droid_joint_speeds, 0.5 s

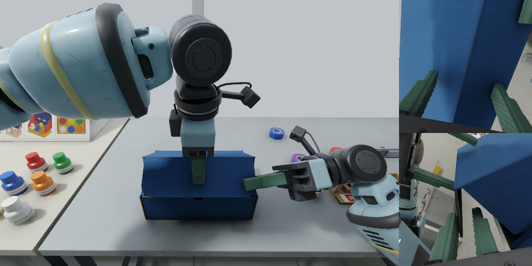R joints 72 35 -23 107 119 -71 -5, 483 -94 933, -12 99 -12, 70 -1 -71, 19. L joints 143 12 -86 89 100 -96 -12, 516 2 961, 14 0 -99, -99 0 -14, 70. Torso joints 276. Base. Head 0 32. Camera 242 0 1198, 85 0 -53, 0 -100 0

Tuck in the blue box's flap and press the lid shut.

[0.00, 0.14, 0.13, -0.07, 0.15, -0.15, -0.01, 0.83, 0.00, 0.00, 0.00, 0.00, 0.00, 0.00, 0.00, 0.37, 0.000, 0.000, 0.000, 0.000, 0.00, 0.00]
